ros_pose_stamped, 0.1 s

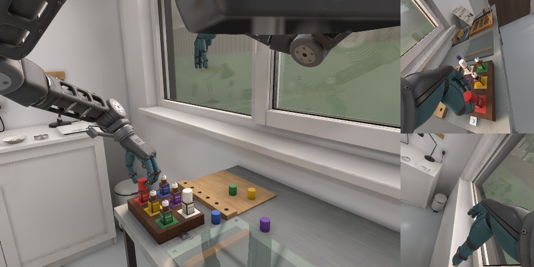R 672 -45 421, 0 0 -100, 100 1 0, 96, tips 15 -12 123, 21 106 124, 4 106 125, -13 107 122. L 406 226 96, 0 0 -100, 58 81 0, 33, tips 15 -23 124, 23 -71 125, 6 -71 126, -10 -40 65. Camera -325 234 432, 93 -25 -27, -26 -96 -3
right_pose: {position: {x: 0.6721, y: -0.0445, z: 0.4208}, orientation: {x: -0.704, y: -0.710, z: 0.001, w: 0.001}}
right_gripper: {position: 0.0960}
right_thumb: {thumb_x: 0.0150, thumb_y: -0.0120, thumb_z: 0.1231}
right_index: {index_x: 0.0211, index_y: 0.1057, index_z: 0.1242}
right_middle: {middle_x: 0.0040, middle_y: 0.1063, middle_z: 0.1253}
right_ring: {ring_x: -0.0125, ring_y: 0.1067, ring_z: 0.1216}
left_pose: {position: {x: 0.4058, y: 0.2257, z: 0.0964}, orientation: {x: -0.307, y: -0.952, z: -0.002, w: 0.001}}
left_gripper: {position: 0.0329}
left_thumb: {thumb_x: 0.0150, thumb_y: -0.0230, thumb_z: 0.1242}
left_index: {index_x: 0.0233, index_y: -0.0706, index_z: 0.1250}
left_middle: {middle_x: 0.0063, middle_y: -0.0712, middle_z: 0.1256}
left_ring: {ring_x: -0.0101, ring_y: -0.0400, ring_z: 0.0647}

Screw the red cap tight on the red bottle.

right_pose: {position: {x: 0.6718, y: -0.0447, z: 0.4205}, orientation: {x: -0.705, y: -0.709, z: 0.001, w: 0.001}}
left_pose: {position: {x: 0.4046, y: 0.2265, z: 0.0964}, orientation: {x: -0.046, y: -0.999, z: -0.001, w: 0.002}}
left_gripper: {position: 0.0334}
left_thumb: {thumb_x: 0.0151, thumb_y: -0.0230, thumb_z: 0.1242}
left_index: {index_x: 0.0233, index_y: -0.0707, index_z: 0.1249}
left_middle: {middle_x: 0.0063, middle_y: -0.0710, middle_z: 0.1256}
left_ring: {ring_x: -0.0102, ring_y: -0.0400, ring_z: 0.0653}
